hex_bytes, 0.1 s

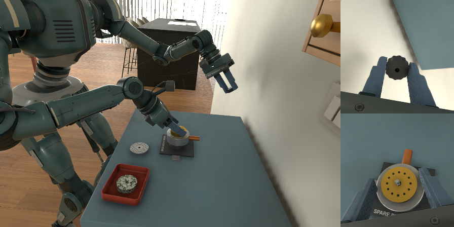R 47 356 593, 70 68 21, 31 -1 -95, 63. L 246 274 762, 59 76 -27, -50 60 63, 31. Base. Camera 431, 3 46 89, 100 -6 0

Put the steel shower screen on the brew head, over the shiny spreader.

7A77FC7668067F5804579800800800800800800C45800800800
